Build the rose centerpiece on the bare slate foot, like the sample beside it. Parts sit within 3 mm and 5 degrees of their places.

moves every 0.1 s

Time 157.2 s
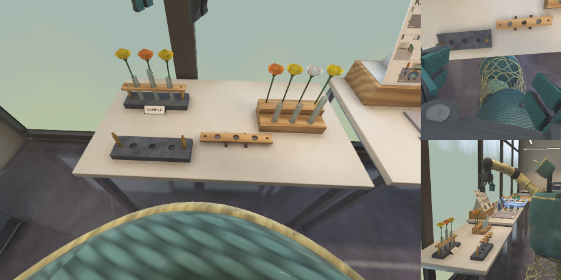C552 R482529356500600500591500459112e591492311

hold
B500500504
B500500516
B500500532
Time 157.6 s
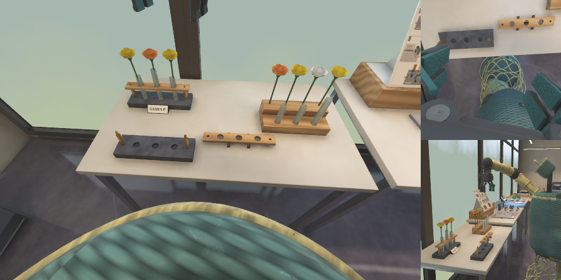C552 R482529356499600500591501459112e592492310

R497501500 B500500546
B500500557
B500500564
R499499500 B500500568
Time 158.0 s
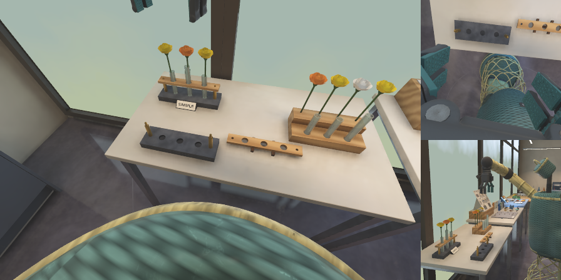C552 R481529356500600500591500459112e593492308

B500500569
B500500565
B500500557
B500500546
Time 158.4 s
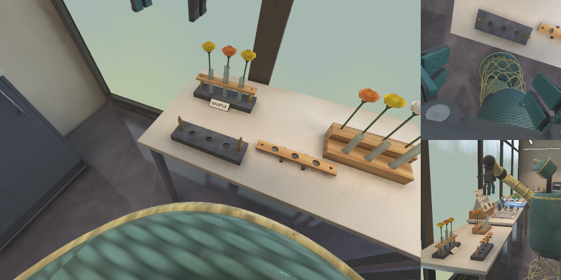C552 R481529356500600500591500459112e592492309

B500500533
R502500500 B500500518
hold
hold
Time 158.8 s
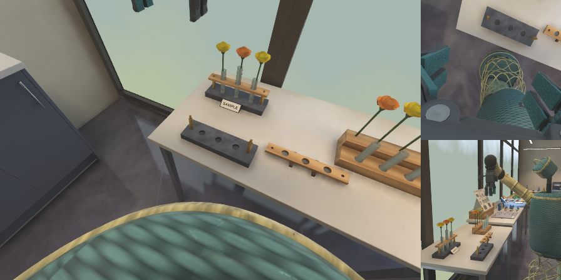C552 R481529356500600500591500459112e590492311

hold
hold
R505505499500502500460
R512511498500505500500
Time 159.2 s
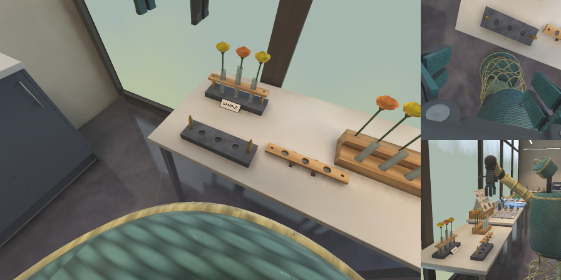C552 R483531355500600500590500457102e592493311

R523520497500510500500
R531527496500514500500
R536532495500516500500
R538534495500517500500
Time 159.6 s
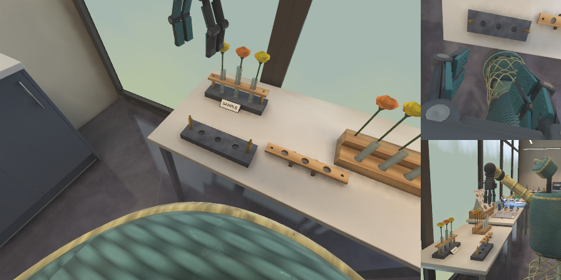C552 R497544354500600500579500439072e604495307

R538535495500517500500
R538535494500517500500
R539535494500517500500
R540535494500517500500
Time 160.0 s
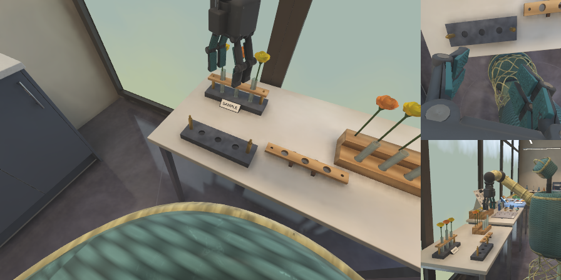C552 R514560351500600501560501420072e620500300

R539536495499517500500
R539535495499517500500
R539535495500517499500
R538535494500517499500
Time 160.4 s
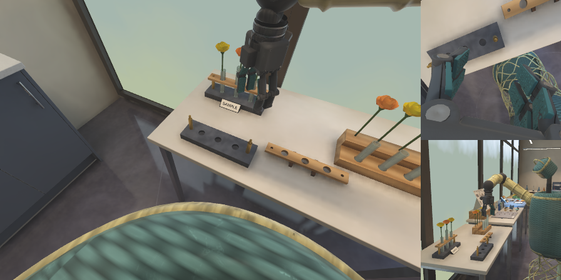C552 R531576349500600500537500407072e634505292

R538534494500517500500
R539535495500517500500
R538535495500517500500
R537535495500517500500
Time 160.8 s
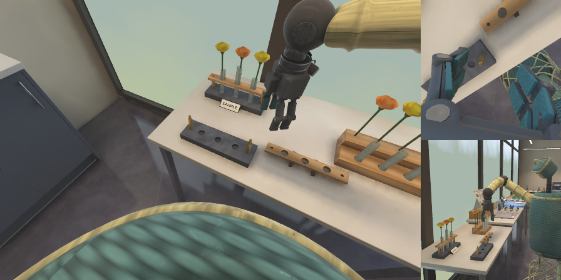C552 R548592346499600500511500401072e646511283

R538535495500517499500
R538534495500517499500
R538535495500517500500e523520480
R539536494500517500500e523522479
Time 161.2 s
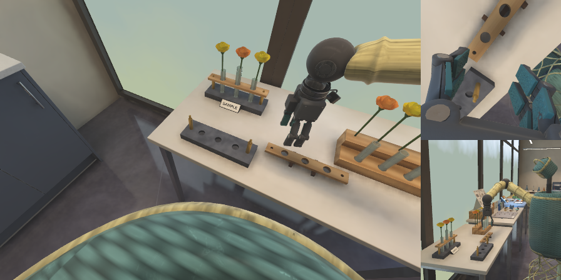C552 R566608344499600500485500401072e657519274

R539535494500517499500e521520479
R537534495500516499500
R536533495500516499500
R533529496501515500500
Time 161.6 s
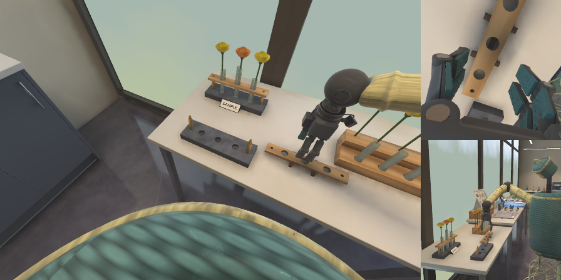C552 R582623342500600500460500408072e665528265

R524522497501511500500
R515514497500506499500
R506506499500503499500
R501501500
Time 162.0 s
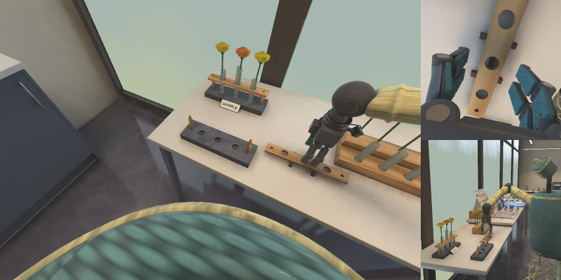C552 R588629341500600500452500412072e668532260

hold
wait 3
R499499501
hold
R499499500
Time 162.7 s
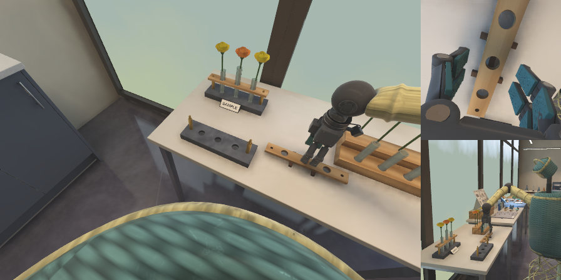C552 R588628341500600500453500412072e668532261

hold
hold
hold
R499507500
R499516499
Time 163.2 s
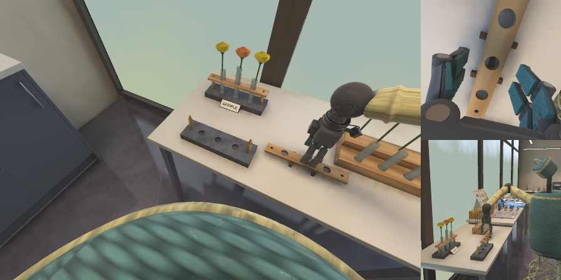C552 R588631341500600500453500412072e668532261

R499524498
R499528498
R500525499e502515506
R501518500
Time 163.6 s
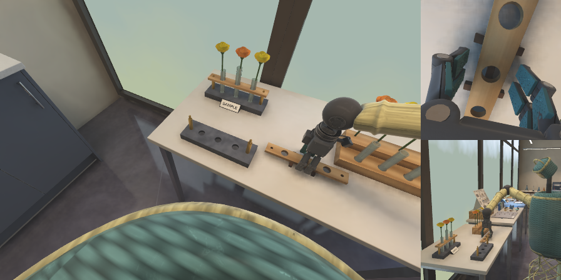C552 R588642340500600500453500412072e669537264

R500509500
R499502500
hold
R499500500500500500460
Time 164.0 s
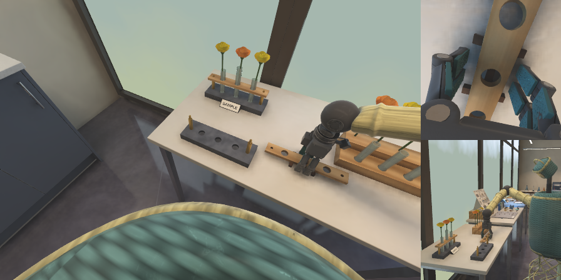C552 R588643340500600500453500412072e669539265

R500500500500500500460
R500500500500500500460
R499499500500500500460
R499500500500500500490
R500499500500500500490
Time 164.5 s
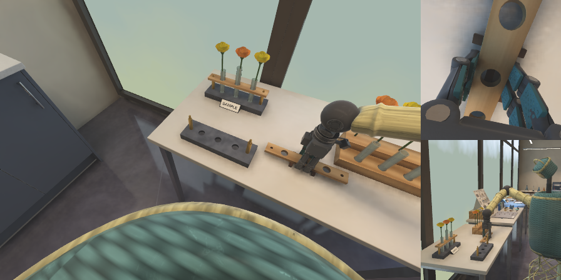C552 R588643340500600500453500412043e669539265

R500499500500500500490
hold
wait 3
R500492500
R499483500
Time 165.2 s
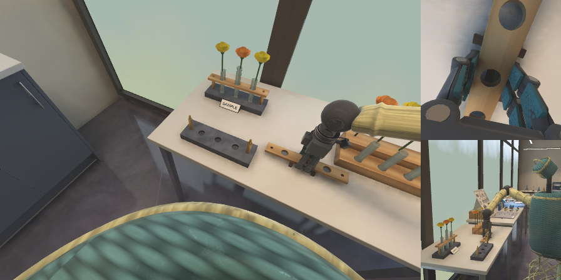C552 R588642340500600500453500412043e669538264

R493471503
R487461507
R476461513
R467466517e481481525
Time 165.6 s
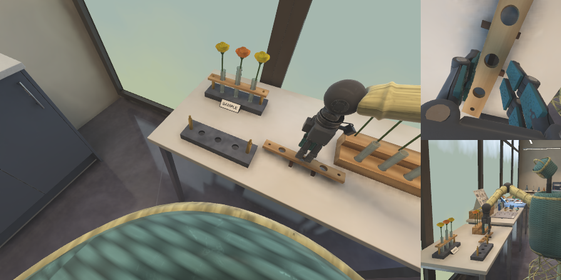C552 R582627344500600500453500412036e665530267

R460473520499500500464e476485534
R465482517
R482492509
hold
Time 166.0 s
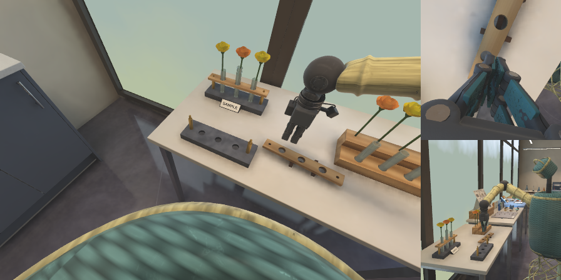C552 R569618350500600499453500412000e657524277

R501501499
R501501499500500500540
R505502497500501500540
R512506493500502500540
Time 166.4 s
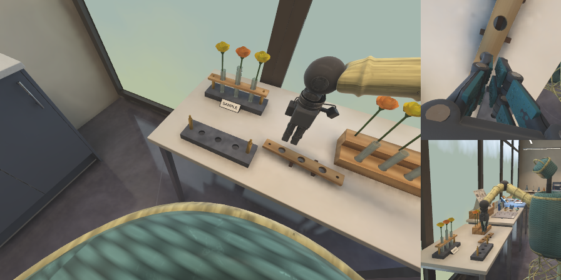C552 R570619349500600500452500412019e658525276

R522512488500504500540
R529516485500505500531
R531517483500505500500
R528516484501504500500
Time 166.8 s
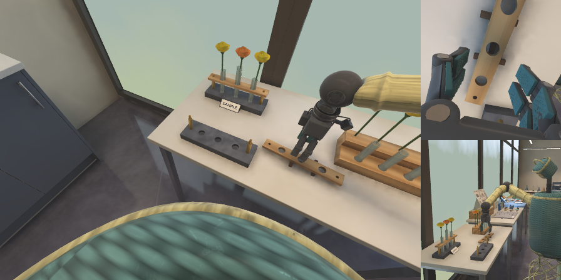C552 R582625343500600500446500416072e665529266

R521512489501503500500
R513507494500502500500
R505503497
hold
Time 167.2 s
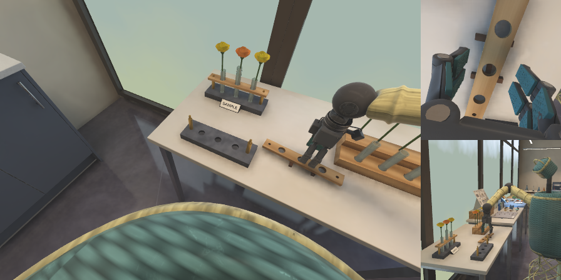C552 R588629340499600500444500417072e668532260

hold
R499506500500501499500
R499514500e500508506
R498522500e501513508
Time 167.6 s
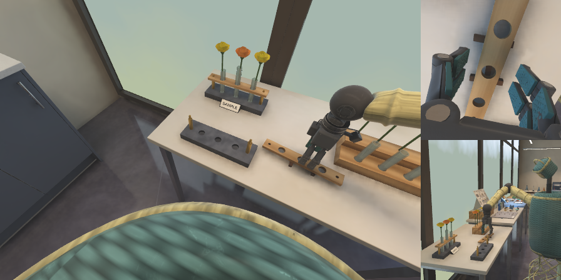C552 R588632340500600500443500418072e668533261

R499526500
R499524500
R499517500
R500509500
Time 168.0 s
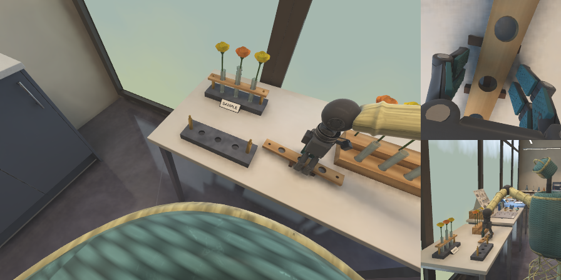C552 R587642340500600500443500418072e668538265

R500502500500501500500
hold
R499499500500500500460
R500499501500500500460
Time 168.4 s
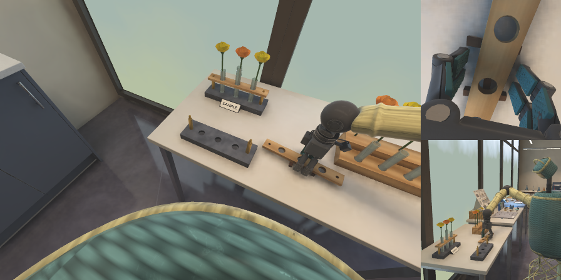C552 R588643340500600500442500418071e668538265

R500499500500500500460
R499500500500500500460
R499500500500500500490
R500500500500500500490
R500500500500500500490
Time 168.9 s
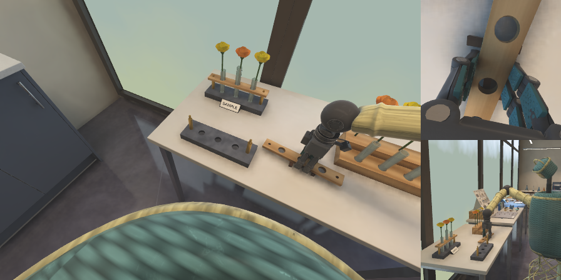C552 R588643340500600500442500418043e668538265

hold
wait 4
R500492500
R499483501
R493470504
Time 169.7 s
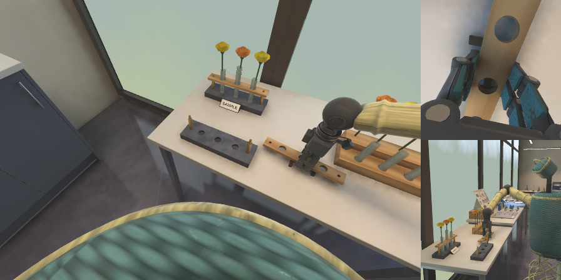C552 R587639340500600500442500418043e668536264

R487461508500499500500
R477460516e486480515
R468466522500498500500e479482528
R461473526e474483536
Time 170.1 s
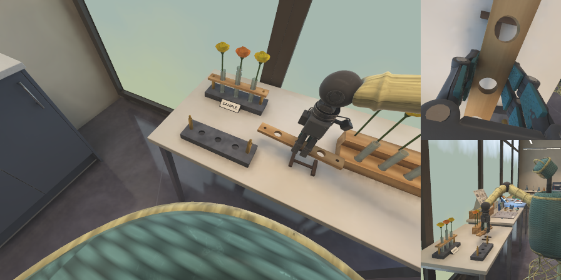C552 R578623346500600500444500417043e662527270

R457478525500498500500e472485538
R454483520500498500500e471487537
R450487515500498500500
R448492507500498500500
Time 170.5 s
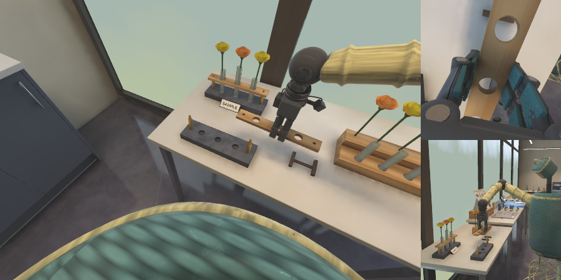C552 R558615356501600499446500416043e648521287

R447497500500498501500
R446501494501498501500
R446503492501498501500
R446504491500498501500
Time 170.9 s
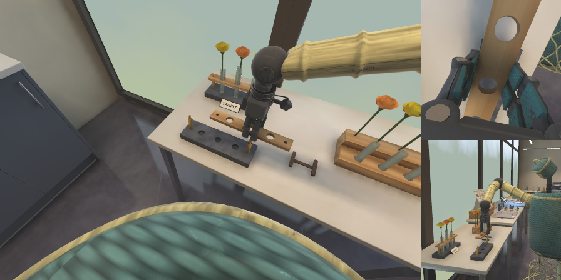C552 R534615354501600500449501414043e633517301

R447504491500498501500e463500530
R449504491500498500500
R454503492500498501500
R466502494500498501500
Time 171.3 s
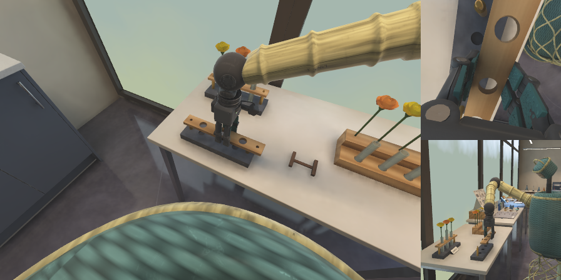C552 R512616350501600500451500413043e617515313

R479502496
R491500498
hold
hold
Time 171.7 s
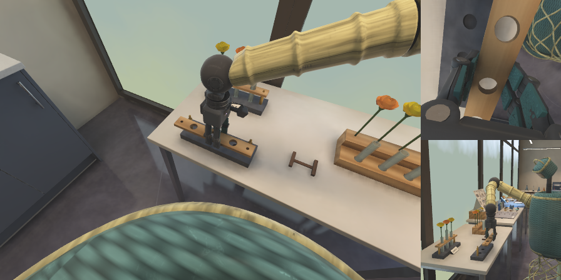C552 R506617349500600500452500412043e612515316

hold
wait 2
R500500500
R501500500
hold
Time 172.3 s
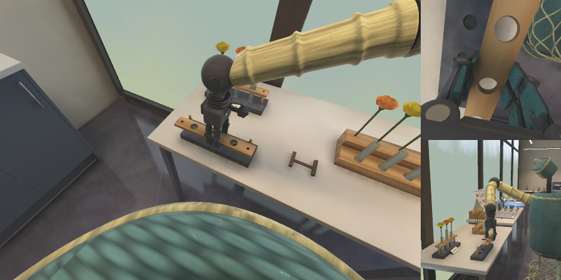C552 R506617349500600500452500412043e613515316

hold
hold
R502500506
R505499513
R509499522
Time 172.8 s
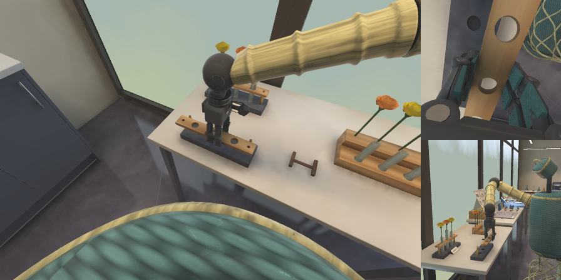C552 R507617352500600500452500412043e613516316

R511500528
R510504525
R507508517
R503509508501500500500
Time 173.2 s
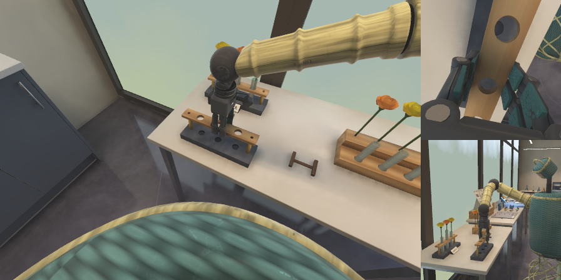C552 R512619362500600499452499412043e614520317

R500508503
R499508500
R500509499
R501508500
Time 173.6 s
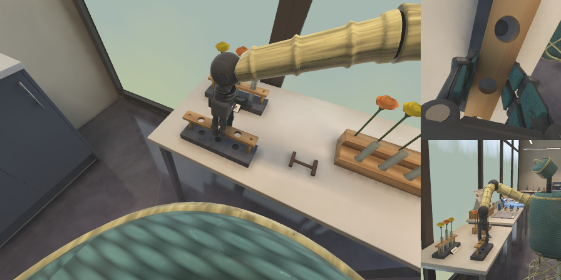C552 R512623363500600500452500412043e614521318

R500507500
hold
hold
R500501500500500500519
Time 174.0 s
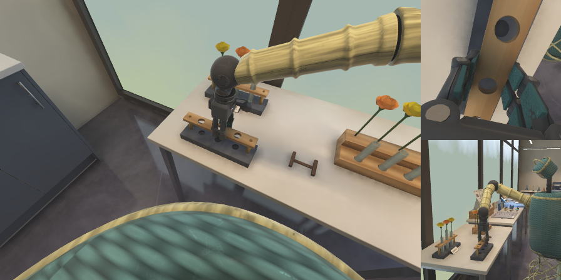C552 R512624363500600500452500412043e614522319

hold
hold
hold
hold
hold
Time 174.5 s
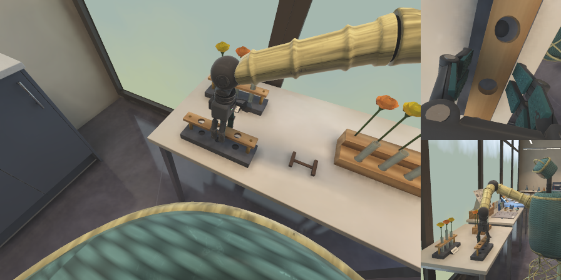C552 R512625363500600500452500412062e614522319

R500493500
R500485500
R503477499500499500500
R510473498500496500483
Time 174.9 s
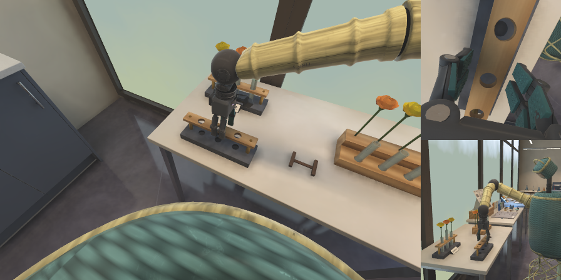C552 R513619363500600500453500412062e615519317

R523477496500491500500
R535485493500487500500
R543492492499484500500
R547495492499483500500e541511472
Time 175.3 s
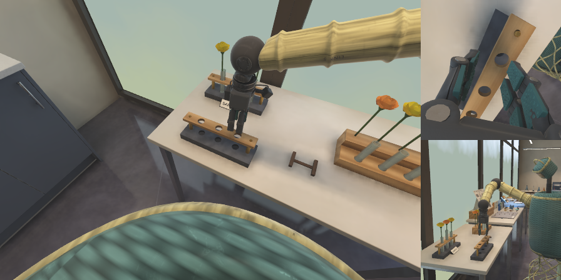C552 R526611360500600500470500405045e628518307

R548497491500482500500e541513470
R548498491500482500500
R548497491499482499500
R548497492499482499500
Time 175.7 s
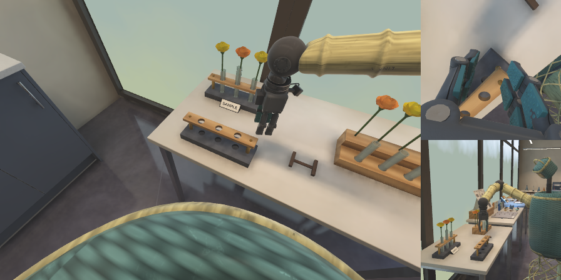C552 R548610356499600500497500400045e646524293

R548497492500482500500
R548497491500482499500
R548497491500482499500
R548497491500482499500e527514463
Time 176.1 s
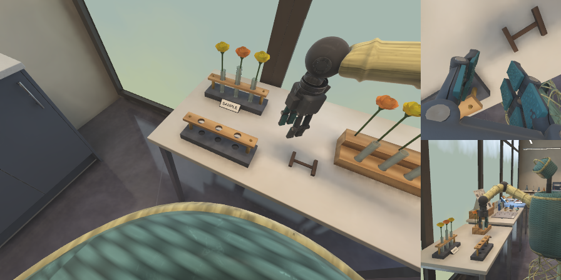C552 R570609352499600500525500403045e659528276

R548497491500482499500e525515463
R549497492499481499500
R548497492499482500500
R548496492500482500500
